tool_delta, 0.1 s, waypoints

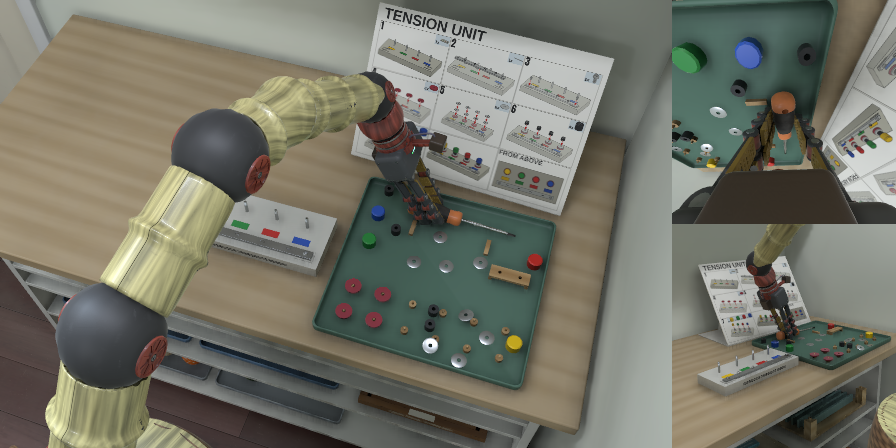R 149 1119 801, 43 89 -15, 32 0 95, 32. Camera 1153, -2 83 56, 100 3 0

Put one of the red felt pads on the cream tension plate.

R500499501500500500510
